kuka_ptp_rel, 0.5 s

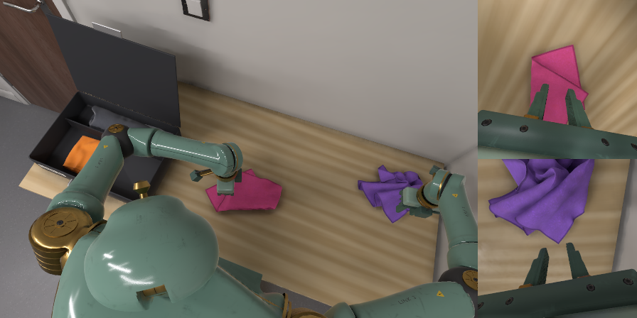R joints 102 59 -121 67 -99 78 -26, 514 -503 888, 0 0 -100, 16 -99 0, 31. L joints 70 21 -81 110 106 -119 56, 384 39 892, 0 -1 -100, 94 34 0, 30. Torso joints 330. Base. Camera 76 -100 1838, 39 13 -91, 36 -93 2

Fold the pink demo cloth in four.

R: PTP_REL {A1 -0.02, A2 -0.02, A3 0.01, A4 -0.07, A5 0.03, A6 0.01, A7 -0.06}
L: PTP_REL {A1 -5.18, A2 6.40, A3 1.67, A4 3.32, A5 -4.42, A6 1.11, A7 -18.77}
